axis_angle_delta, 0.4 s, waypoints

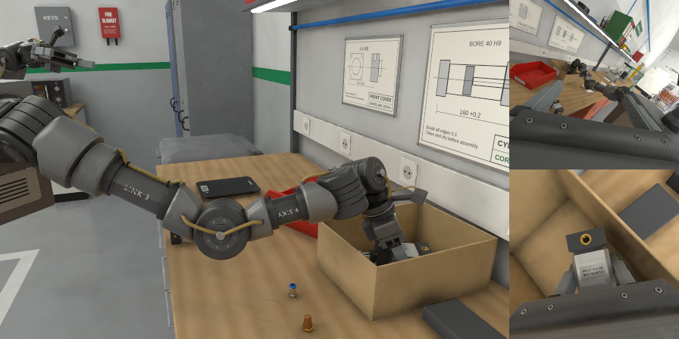R 440 -864 72, 15 -45 -88, -95 -32 0, 54. L 398 57 489, -13 -99 -7, -95 10 30, 110. Camera -319 -935 506, 83 47 -31, 49 -87 -2

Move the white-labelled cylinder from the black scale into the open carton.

right position: -0.1 0.2 -4.4; rotation: 0.49 -0.60 -0.63 0.4; gripper: 4.4
left position: -0.1 0.2 0.0; rotation: -0.96 -0.26 -0.13 0.1
